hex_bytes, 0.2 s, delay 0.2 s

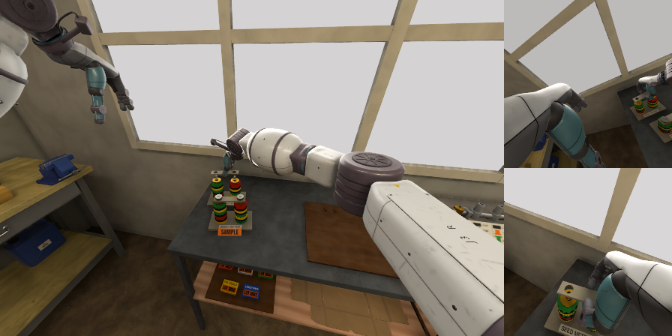R -132 488 760, -33 94 -4, 6 7 100, 12, tips 24 34 134, 27 77 136, 9 56 79. L -399 132 540, 0 100 0, 7 0 -100, 119, tips 22 14 152, 30 -130 154, 6 -130 154. Base. Camera 662, 0 52 86, 100 0 0

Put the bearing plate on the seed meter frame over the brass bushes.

7D680E871800800800FFF800800800800800800800800800800800800800800800000800800800800800800800800800800800800
